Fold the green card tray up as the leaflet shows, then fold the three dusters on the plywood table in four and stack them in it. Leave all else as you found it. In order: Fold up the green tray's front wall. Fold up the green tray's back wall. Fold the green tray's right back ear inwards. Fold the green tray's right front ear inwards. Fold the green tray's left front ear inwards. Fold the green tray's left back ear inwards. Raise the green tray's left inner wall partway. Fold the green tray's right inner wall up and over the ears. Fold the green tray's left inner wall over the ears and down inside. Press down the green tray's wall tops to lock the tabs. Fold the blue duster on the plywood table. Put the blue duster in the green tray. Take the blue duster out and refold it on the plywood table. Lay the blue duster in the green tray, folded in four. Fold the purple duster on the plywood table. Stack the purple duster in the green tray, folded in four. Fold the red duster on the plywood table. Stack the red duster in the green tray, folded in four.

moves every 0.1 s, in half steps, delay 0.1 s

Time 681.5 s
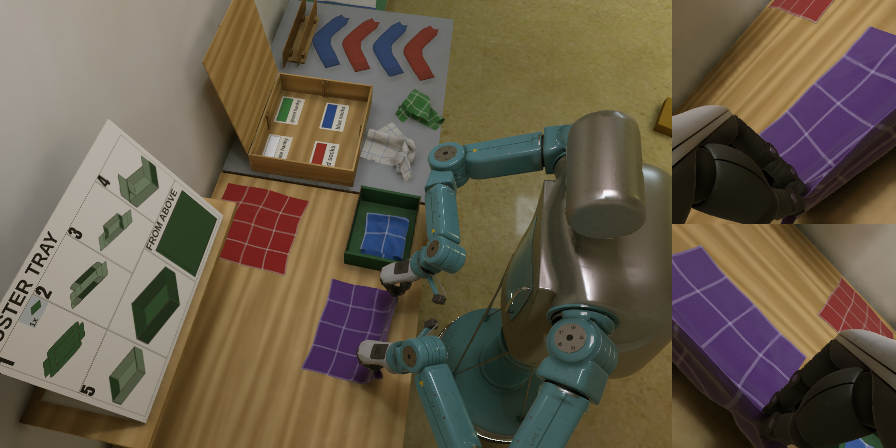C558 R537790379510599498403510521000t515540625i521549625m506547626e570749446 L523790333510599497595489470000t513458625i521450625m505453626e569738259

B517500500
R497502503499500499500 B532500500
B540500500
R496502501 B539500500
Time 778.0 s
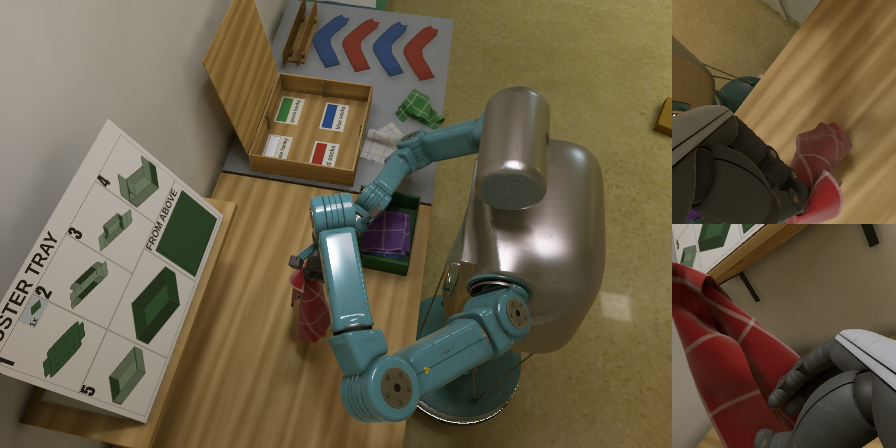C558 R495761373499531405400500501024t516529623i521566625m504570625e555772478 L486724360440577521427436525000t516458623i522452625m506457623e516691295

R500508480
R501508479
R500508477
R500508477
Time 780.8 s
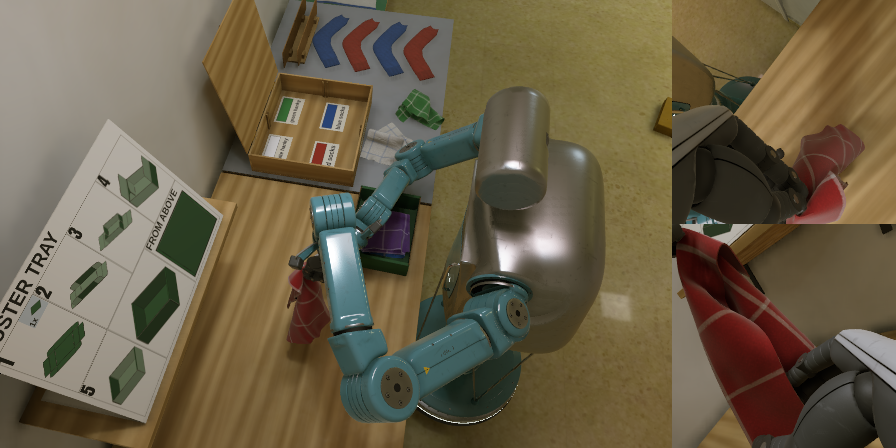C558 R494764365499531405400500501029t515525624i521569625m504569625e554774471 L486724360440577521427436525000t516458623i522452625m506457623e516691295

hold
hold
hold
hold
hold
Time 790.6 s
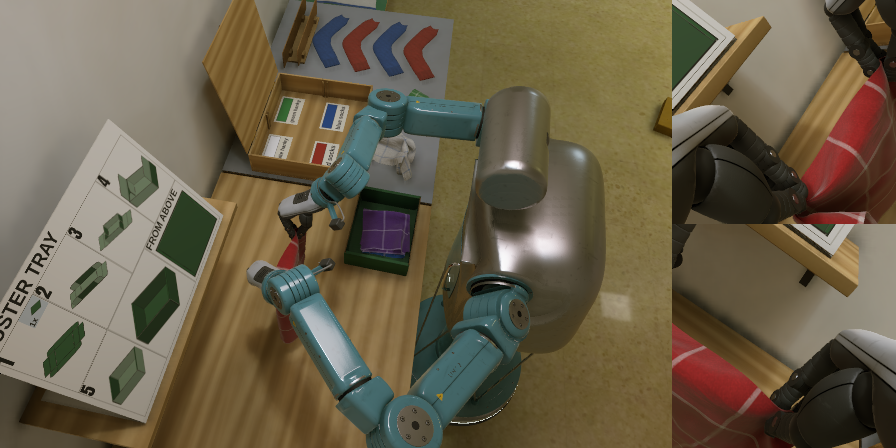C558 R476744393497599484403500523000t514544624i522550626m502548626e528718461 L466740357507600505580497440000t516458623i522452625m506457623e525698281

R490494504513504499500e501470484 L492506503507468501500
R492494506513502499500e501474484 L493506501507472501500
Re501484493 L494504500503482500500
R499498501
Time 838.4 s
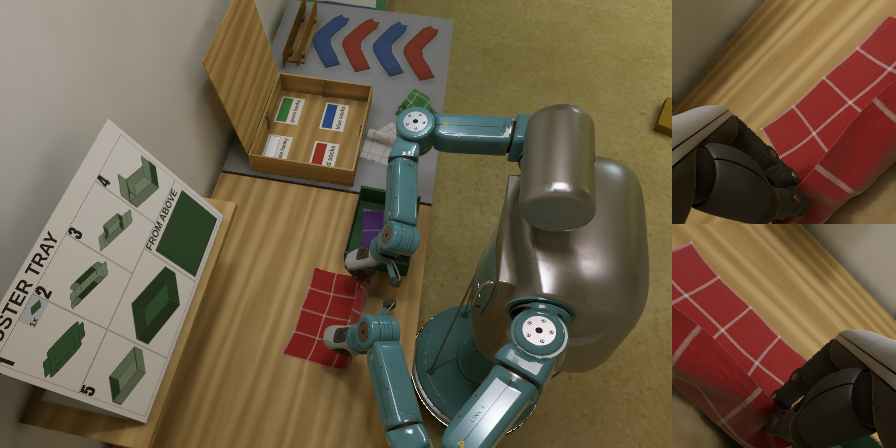C558 R516790388518598495405519524000t513546623i522550626m501549627e546728456 L504790342518598495595481476000t516460625i521451625m507454624e541730268

R473498507499500496500 L473498507500500497500
R475500506 L473500507499500496500
R473502507499502496500 L473502507499500496500
R473504507499500496500 L473504507499500496500
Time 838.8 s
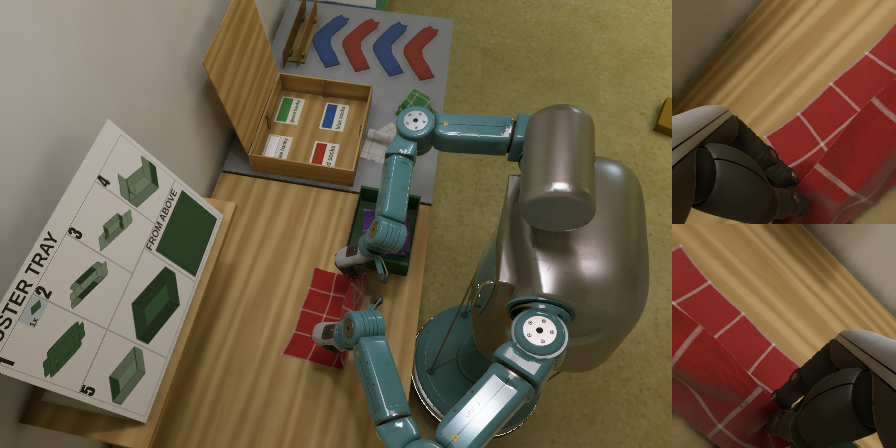C558 R511790390521598495405521524000t513546623i522550626m501549627e546728456 L498790344521598494595478476000t516460625i521451625m507454624e537730271

R475506506499500496500e499496496 L473506507499500496500
R475508506499500496500 L473508507500500494500
R475508506499500496500 L473508507e486496517
R476510507499500496500 L475510506499500496500
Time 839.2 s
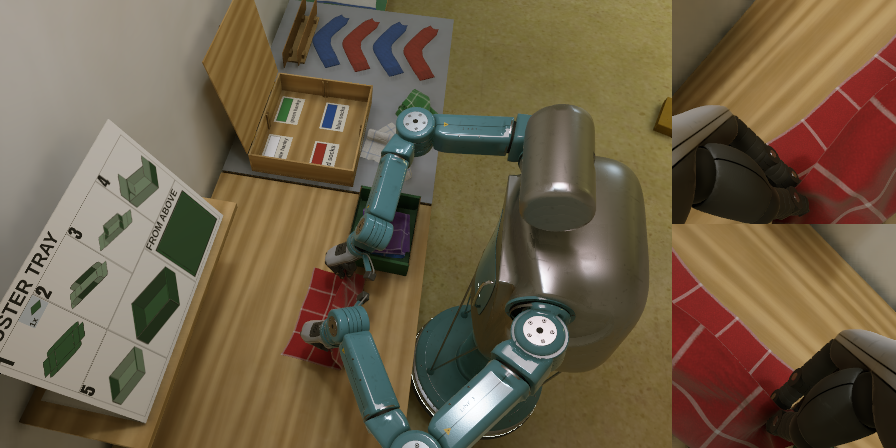C558 R505791391524597493406525524000t513546623i522550626m501549627e546728455 L493791345525597494594474476000t516460625i521451625m507454624e534731275

R476510507499500496500 L475510506499500496500
R476512507500500494500 L475512506499500496500
R477512506500500494500 L475512506499500496500
R479514504499500496500 L477514506499500496500
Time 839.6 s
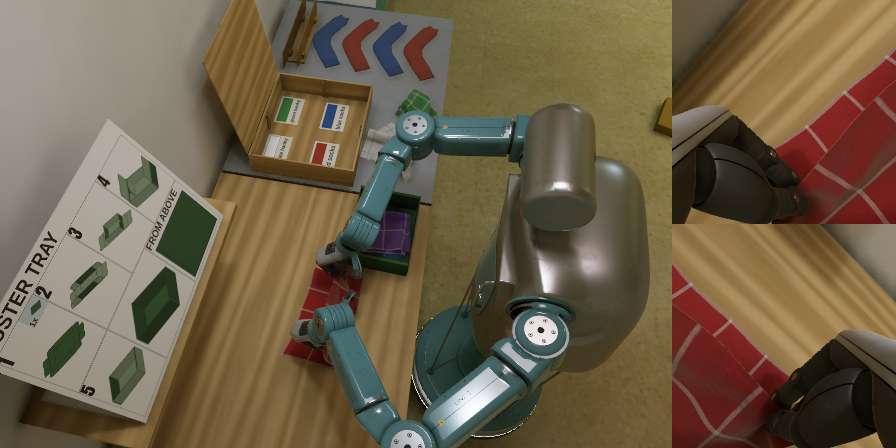C558 R500794393528596493407529524000t513546623i522550626m501549627e546729454 L487794346528596493593471476000t516460625i521451625m507454624e531731279

R477516506499500496500 L477516506500500494500
R477518506499500496500 L477518506500500494500
R479518504499500496500 L477518506499500496500
R479516504499500496500 L480518506497500494500
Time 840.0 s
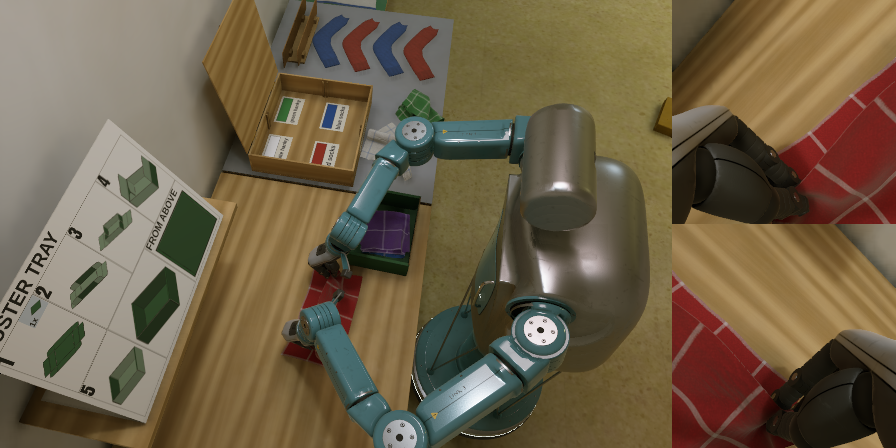C558 R496797394532595492408533524000t513546623i522550626m501549627e546731451 L483797348532594492591467476000t516460625i521451625m507454624e528732283

R480516506499500496500 L479518504
R480518506497500494500e501522482 L479518504499500496500
R479520504497500494500e501524479 L480518506499500496500
R479520504499500496500e501518476 L480518506499500496500
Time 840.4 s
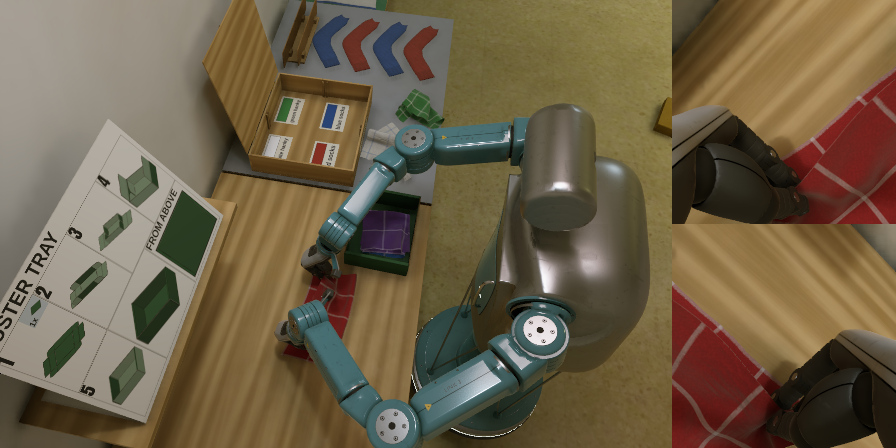C558 R491801395536593491410537523000t513546623i522550626m501549627e546734448 L479801349535593491590463477000t516459625i521451625m507454624e526734288

R483518503500500497500 L480518506499500496500
R490512504 L487510501
hold
R500500500 L500500500
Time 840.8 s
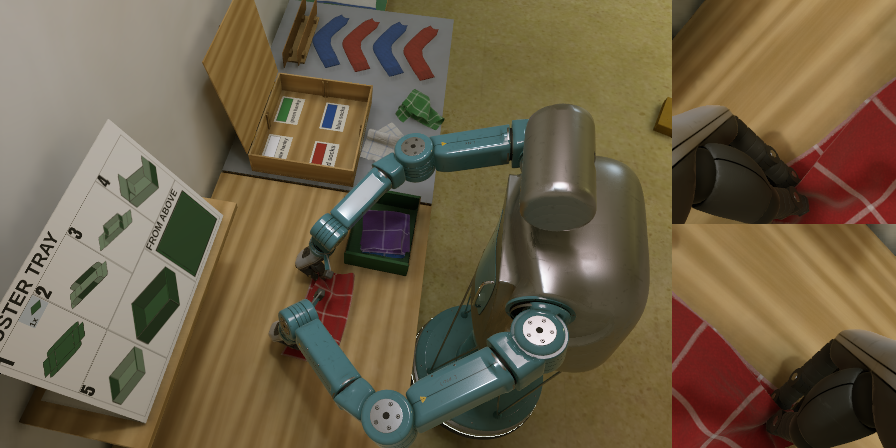C558 R489804395537592490411539523000t513546623i522550626m501550627e546737443 L475804349538592490589461477000t516459625i521451625m507454624e524736292

hold
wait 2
R497504500500500497500 L493502501
R494508503 L486506503
R493510501 L483510503
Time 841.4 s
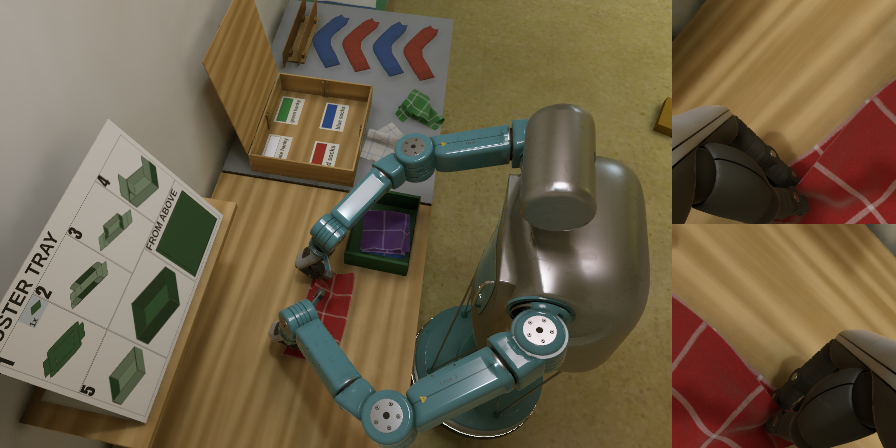C558 R488804395538592490411539523000t513546623i522550626m501549627e546737443 L475804350537592490589461478000t516459625i521451625m507454624e524736293

R493508501 L484510504
hold
hold
hold
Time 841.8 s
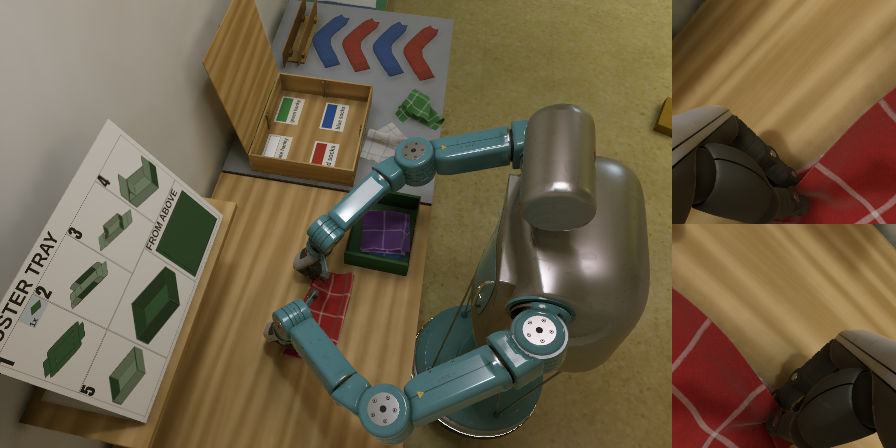C558 R487806396538592490411540523000t513546623i522550626m501550627e547738441 L472806350538592490589461478000t516459625i521451625m507454624e523737295

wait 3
R496500501500500503500t505523488i496480490m504488492 L496500501t503469486i497519491
R493500501t504512494i498490495m503496495 L493498501501502501500t501481492i499509496m498501498
R493500501500500503500t502492500i499507500m502510499 L492498503t499503498i500493499m498487500
R493498501501500504500t502479502i499512499m503517498 L492500500500500503500t499515499i500482500m499483501
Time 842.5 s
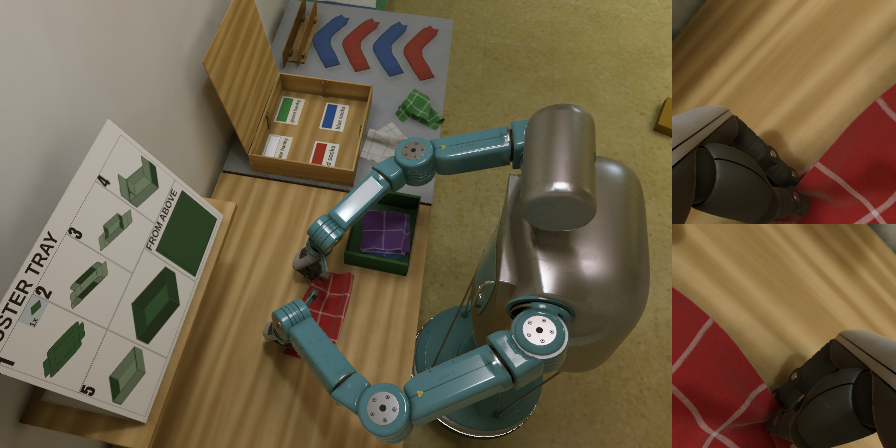C558 R486806396537592490411538523000t513546622i523551626m501550627e547738441 L471806351537592490589462477000t516459625i522450625m506453625e523737296

R492498503t502476503i498517501m501517499 L492500503501500504500t499518499i499481499m499478501
R492500503500500503500t501481502i499515500m501512499 L492500503501500504500i499485500m499486501
R492500500500500503500t500493500i499508500m500505500 L493500501t500506500i499494500m499493500
R492500503501500504500t500499500i500502499m500501500 L493498501500500503500i500499500
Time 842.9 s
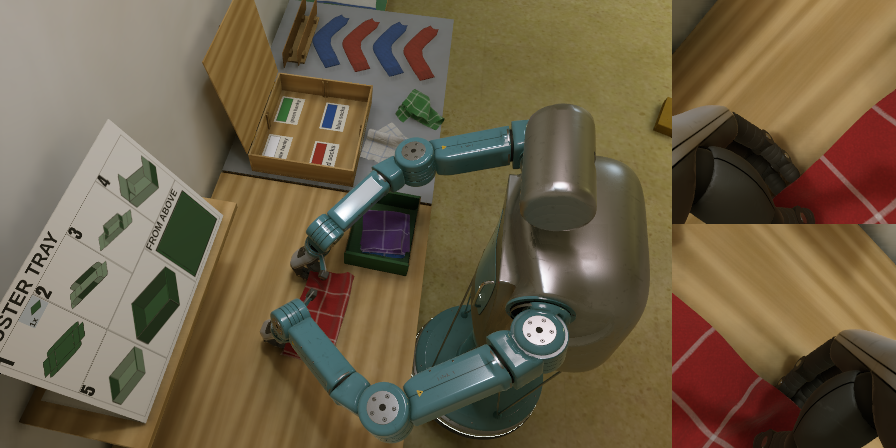C558 R485805396535593491410537523024t515527624i521565626m504567625e547738440 L470805351535593491590464476023t515473624i522434625m505434625e522737296

R492498503501500504500 L493498501501500504500
R493498501t500501500 L492498503501500504500t500499500
R493500501500500503500 L492500503
R492500500501500504500 L492500503500500503500
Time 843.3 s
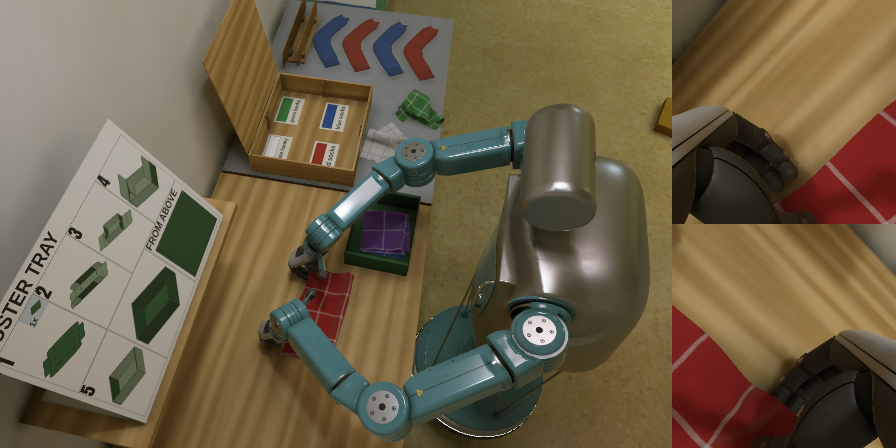C558 R483805397533594492409534523030t515524624i521569625m504569625e547738440 L468805351533594492591466476030t515476624i521430625m504431625e522737296

R492500503 L493500501501500504500
R493498501500500503500 L493500501
R496498501500500503500
hold
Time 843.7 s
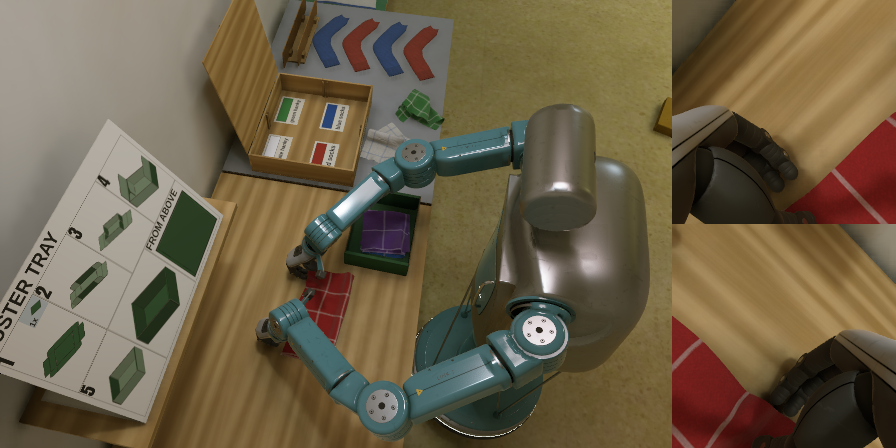C558 R481805397531595492408532524030t515524624i521569625m504569625e547738439 L466805352531595492592468476030t515475624i521430625m504431625e522737297

hold
hold
R503480497500490506500t500494500i500506500m500506500 L501478499501510507500t500507500i500494500m500494500
R506462494501480513500t500492500i500509500m500508500 L501460496504520513500t500509500i500492500m500492500e508480469
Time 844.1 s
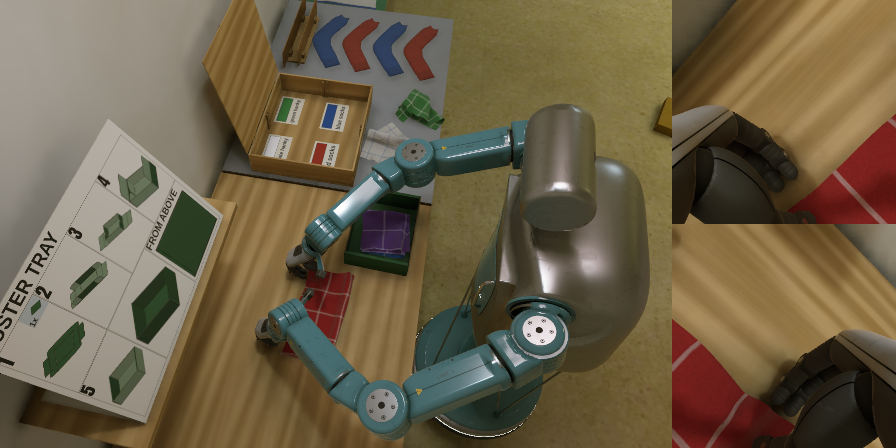C558 R481805397530595492408531524030t515524624i521569625m504569625e547738440 L466805352531595492592468476030t515475624i521430625m504431625e522737297

R511460494503476514500 L503458494506526514500e511476463
R513470493501474513500t500496500m500504500 L503470497504528513500
R511480491500472508500 L503480500504530510500
R511488491499470507500 L503486503506530506500
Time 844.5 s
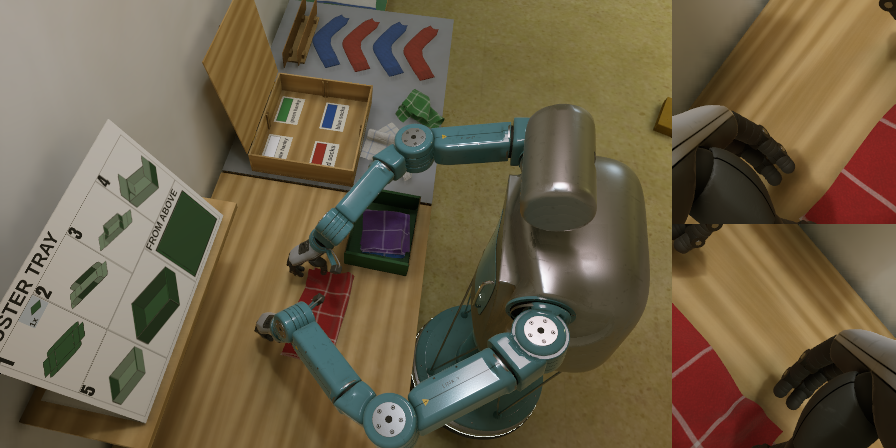C558 R483797396521598498402521506046t515517624i521578625m504577625e546734448 L466797351519598491588479457046t515484624i522423625m504423625e524733290

R516492490497470506500e501492527 L506492503506530503500
R518492490497470506500 L506494503506532503500
R518492487499470504500 L506494503504532504500
R518494487499468504500 L507494504504530504500
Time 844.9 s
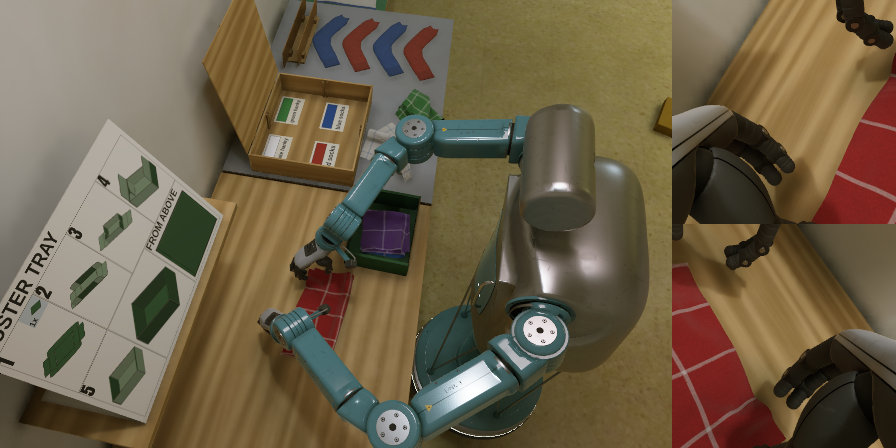C558 R486795394516599501403516484047t515516624i521578625m504578625e547733454 L467795352513599491576484437046t515484624i522423625m504423625e526733288

R520496486497468506500 L507494507506530503500
R521496487497470506500 L509496508506532503500
R521496484497470503500 L509496508504532504500
R520496483497470503500 L509496508504532504500
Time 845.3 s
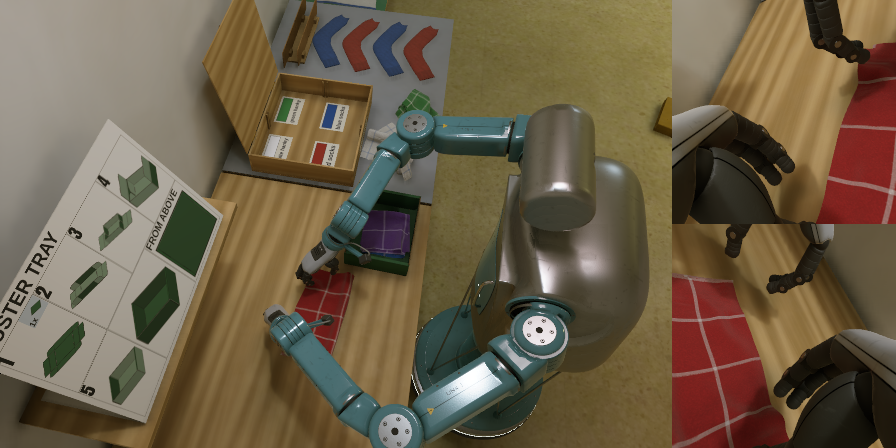C558 R490794391511599503408512462047t515516624i521578625m504578625e548733458 L468794353509599492560488421046t515484624i522423625m504423625e526734286

R520498483497470506500 L509498508504532504500
R518498484497468506500 L510500510506532503500
R517500486497468506500 L511500511506530503500
R517500483497470506500 L510498513504530504500
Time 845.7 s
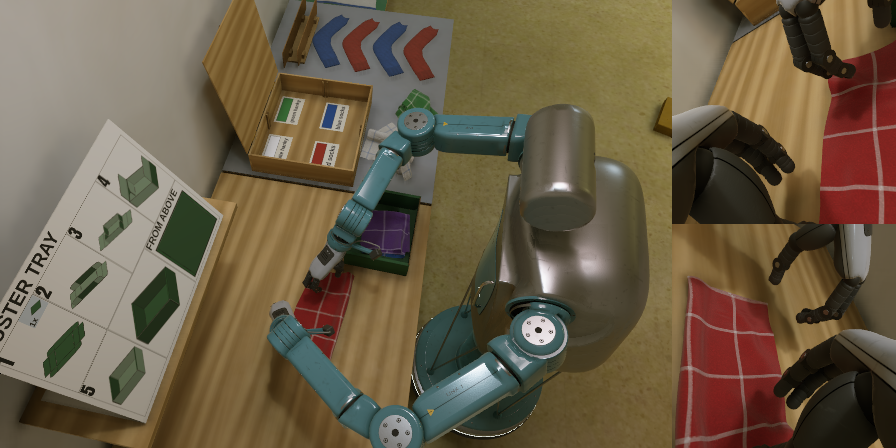C558 R494794388507600504419508441047t515516624i521578625m504578625e548734461 L470794355504600494540493409046t515484624i522423625m504423625e527735286

R516500482499470504500e500496500 L511500514506532503500e494502511
R511500480497470503500 L511504517504532501500
R511504477496468501500 L514506520503532500500
R511508475497468500500 L516508524504532499500
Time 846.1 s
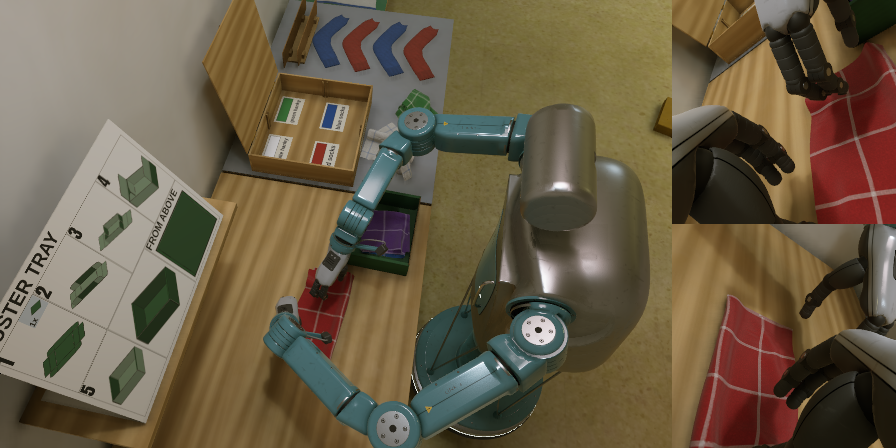C558 R496794383503600503434504425047t515516624i521578625m504578625e549734461 L472794359501600497518496402046t515484624i522423625m504423625e526736288

R510508473499468501500 L517508528506532500500
R508510472497470503500 L517510531506530500500
R506512472496470501500 L516514530503530500500
R503514472496470501500 L514516531503530500500
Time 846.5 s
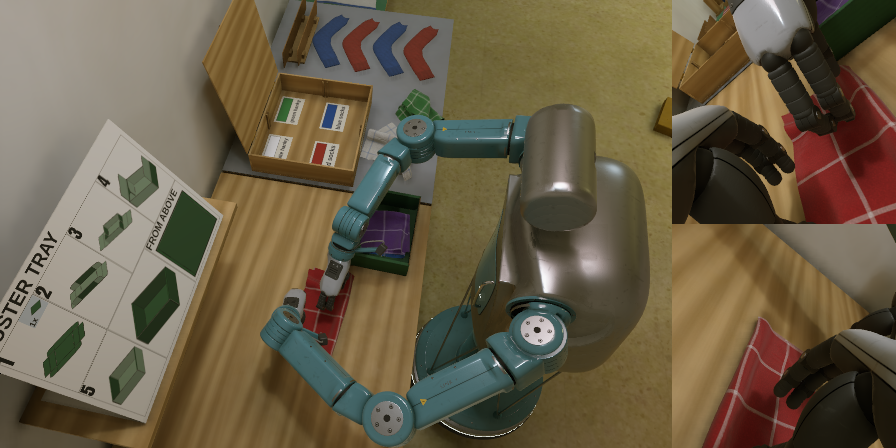C558 R498796378501600502453502412047t515516624i521578625m504578625e548737458 L476796365501600500495500400046t515484624i522423625m504423625e524739294

R500516475497472500500 L513518530503524500500
R499520476499478501500 L513520530503518500500
R496526476499482501500 L511524528503514500500
R494530477499486501500 L510526527500510500500
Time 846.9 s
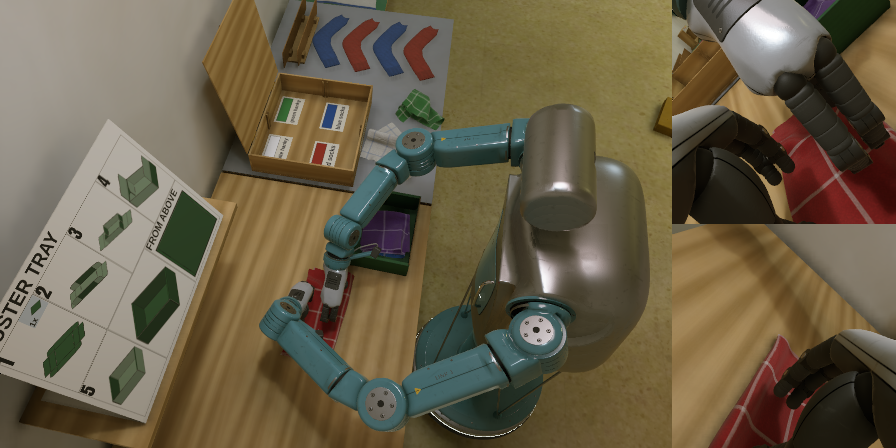C558 R498799373501600500469500405047t515516624i521578625m504578625e548741451 L478800371501600502480502402046t515484624i522423625m504423625e522742300

R494522486 L506518517500506500500
hold
hold
L500500500
hold
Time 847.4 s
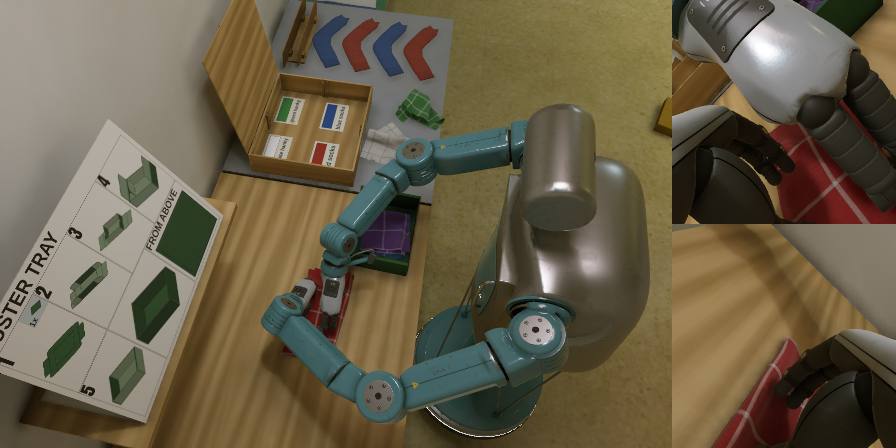C558 R497803369500600499475499403047t515516624i521578625m504578625e549744445 L480803374501600502475502403046t515484624i522423625m504423625e522744304

R500504500 L500504500
R500510500 L500512500
R501516501 L500518500
R501518501 L500518500
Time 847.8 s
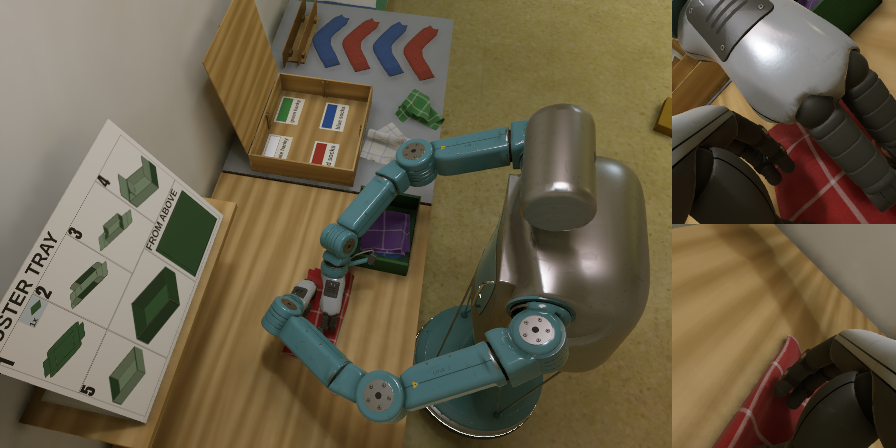C558 R497805370500600499475499403047t515516624i521578625m504578625e549744445 L480805374501600502475502403046t515484624i522423625m504423625e522745304

R500518500 L501518501
R501518499 L501518501
R500514500 L500514500
hold
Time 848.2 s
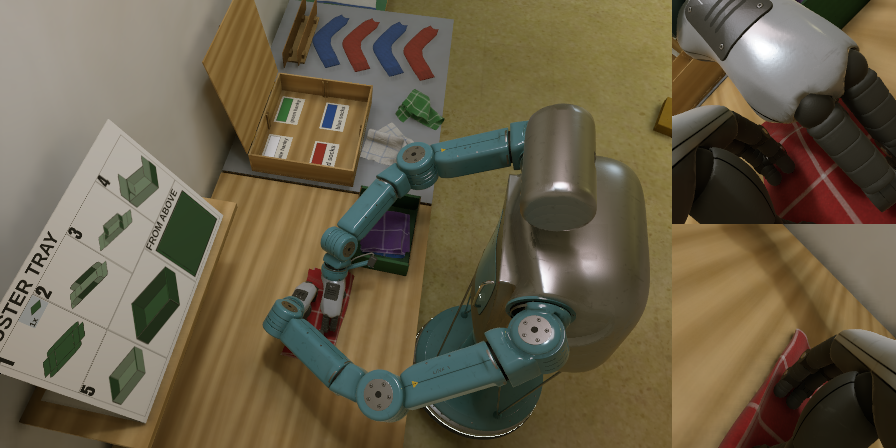C558 R498808370500600499475499403047t515516624i521578625m504578625e549747444 L480808374501600502475502403046t515484624i522423625m504423625e523747305

hold
Rt500504500i500498500m500497500 Lt500497500i500502500m500502500
Rt500506500i500496500m500495500 L501506499t500494500i500504500m500505500
hold
Rt500505500i500496500m500495500 Li500504500m500504500
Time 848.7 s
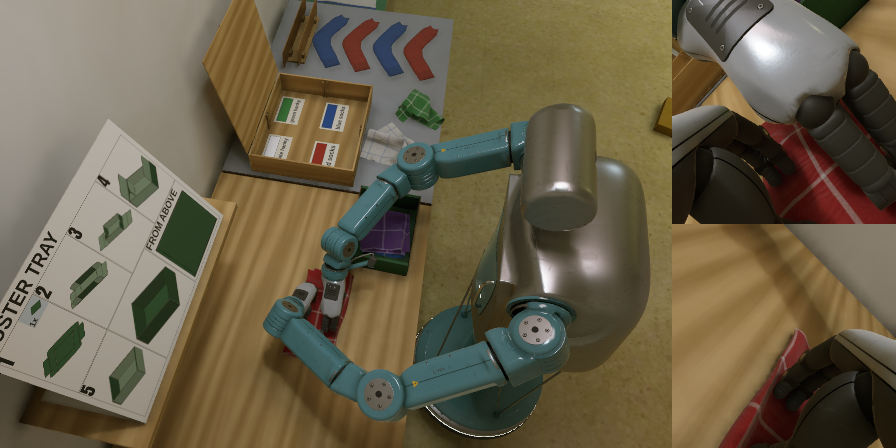C558 R498808370500600500475499403042t515519624i521575625m504575625e550747444 L480808374500600502475502403042t515482624i521425625m504426625e523747306

Rt500504500i500496500m500495500 Lt500496500i500504500m500504500
Rt500504500i500496500m500495500 Lt500496500m500504500
Rt500505500i500496500m500495500 Li500504500m500504500
Ri500496500m500495500 Lt500496500i500504500m500504500
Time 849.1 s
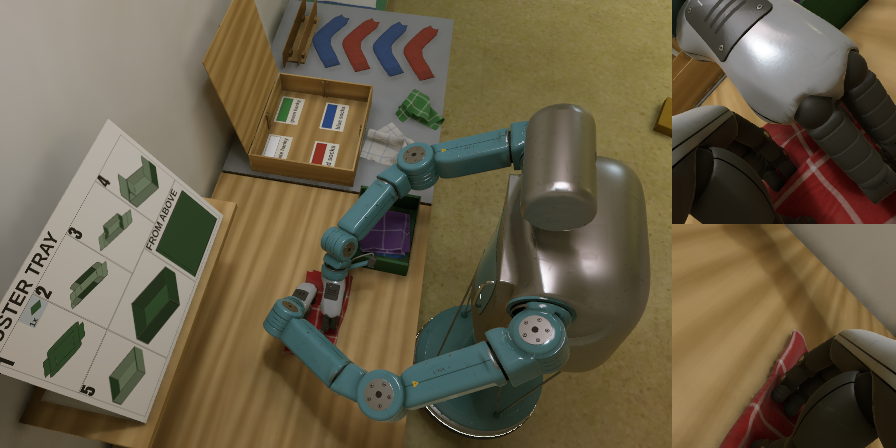C558 R498808370500600500475500403034t515521625i521571625m504569625e550747444 L480808374500600502475502403034t515479624i521429625m504430625e523747305

Rt500505500i500496500m500495500 Lt500496500m500504500
Rt500505500i500496500m500495500 Lt500496500i500503500m500504500
Rt500506500i500496500m500495500 Lt500495500i500503500m500504500
Rt500506500i500496500m500495500 Li500503500m500504500
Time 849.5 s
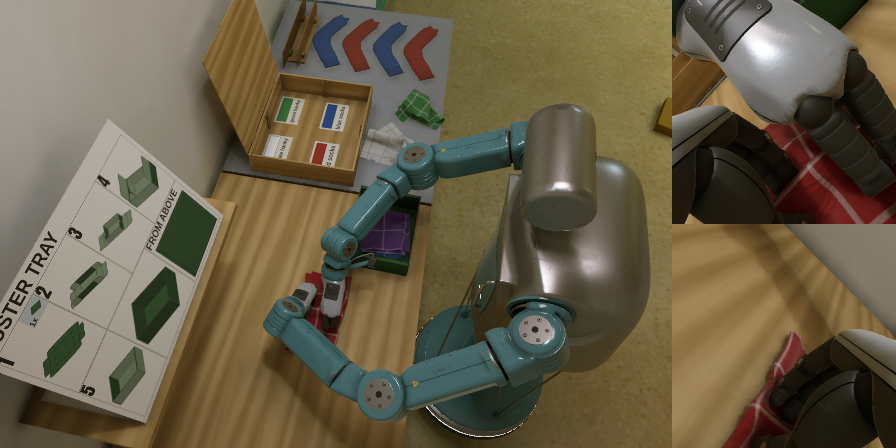C558 R498808370500600500475500403025t515525625i521566625m504564625e550747444 L480808374500600502475502403027t515477624i521434625m504435625e523747305

Rt500506500i500496501m500495500 Lt500495500i500503500m500504500
Rt500506500i500496501m500495500 Lt500495500i500504500m500504500
Rt500507500i500495500m500494500 Lt500495500m500505500
Rt500507499i500493499m500494499 Lt500495500i500504500m500505500
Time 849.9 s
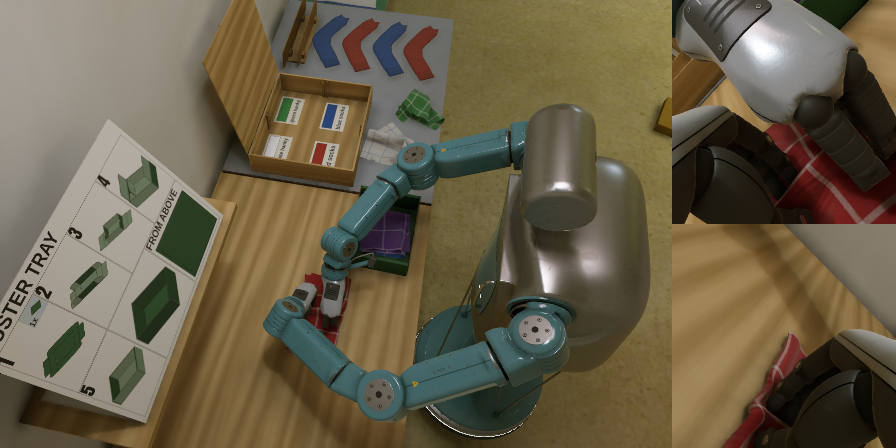C558 R497808370500600500475500403016t515530625i521562626m504559626e549747444 L480808374500600502475502403020t515473624i521437625m504439625e523747305

Rt500508499i500493499m500494499 Lt501495500i500504500m500505500
Rt500508499i500494500m500495500 Lt501494500m500505500
Ri500495500m500495500 Lt501494500i500504500m500505500
Rt501501500i500494500m500495500 Lt500493500i500504501m500505500
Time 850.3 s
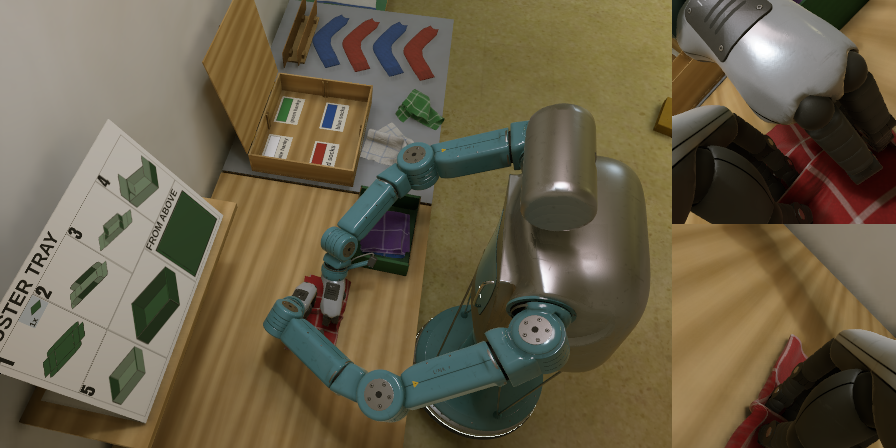C558 R497808370500600500475499403003t515535625i521555626m504552626e550747444 L480808374500600502475502403011t515469625i521442625m504444626e523747305

Ri500493498m501495499 Lt500498499i500504500m500501499
Rt501505499i500495499m501498499 Li500506500
Rt501516495i499492496m501495497 Li500508499
Rt503526490i498486493m501492495
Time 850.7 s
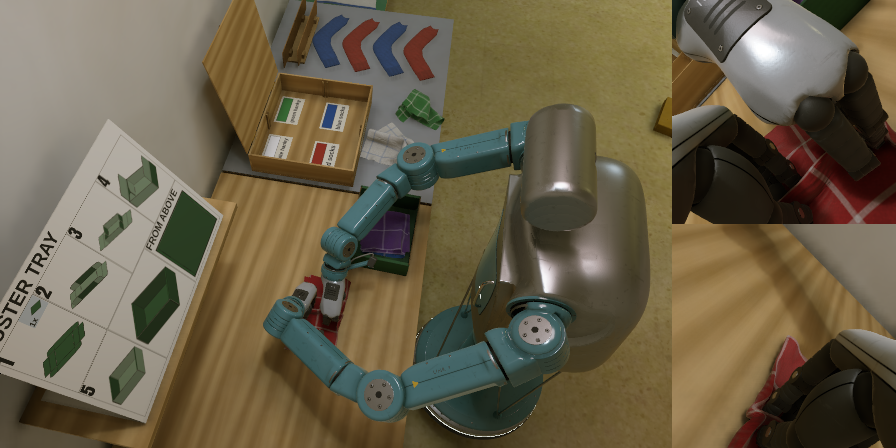C558 R497808370500600499475499403001t515535625i521551626m504550626e550747444 L480808374500600502475502403009t515469625i522445627m504444625e523747305

Rt504533486i498481491m501489494 Lt500496499i499505498
Lt501486496i498509496m501504498
Lt502476492i498514493m501507497
Lt504470488i498517491m501509496
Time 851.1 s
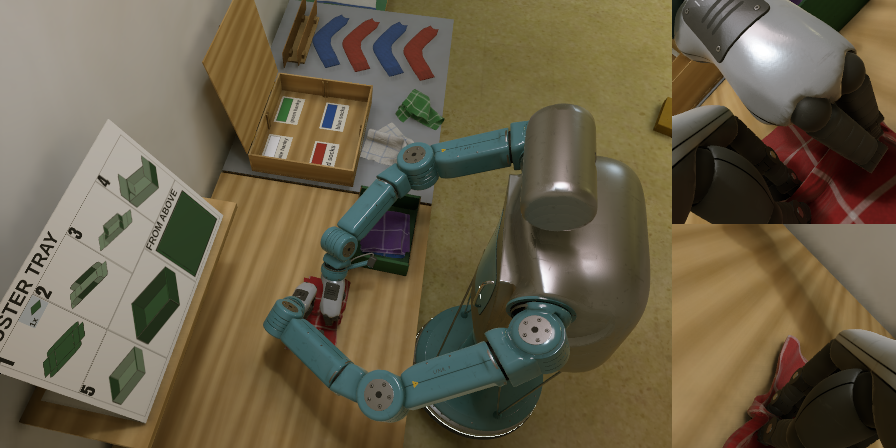C558 R497808370499600499475499403000t515536625i521549625m509550626e550747444 L480808374501600502475502403002t515467624i521451625m504447624e523747305

Li498517491
Lt503470488i497518491m500508497
hold
Lm500509496
Lt503472488i497522490
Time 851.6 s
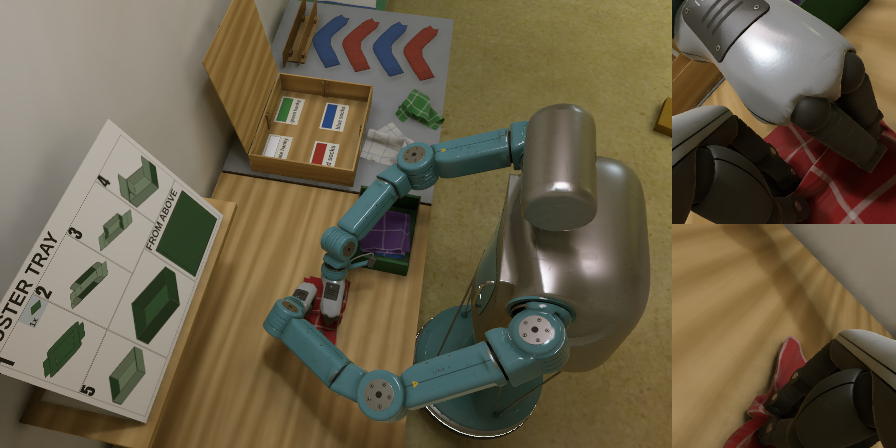C558 R497808370499600499475499403000t515536625i521549625m508550626e550747444 L480808374501600502475502403000t515463624i521449626m504448625e523747305

hold
hold
Lt503471487m500509496
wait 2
Lt503470487m501509495
hold
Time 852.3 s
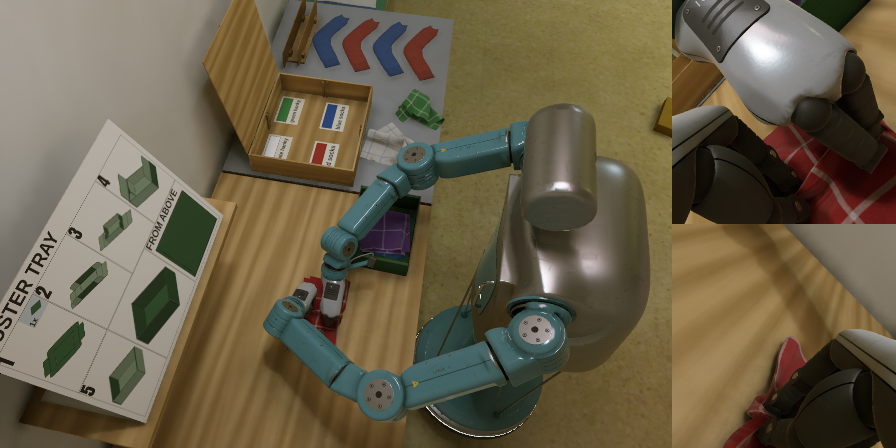C558 R497808370499600499475499403000t515536625i521549625m508550626e550747444 L480808374501600502475502403000t515464624i522450626m504449625e523747305

hold
R503496500 L499496499e496490496
R503484500e494486508 L499484499
R500474500e494480508 L499474499
R501472499e496482507 L500470500
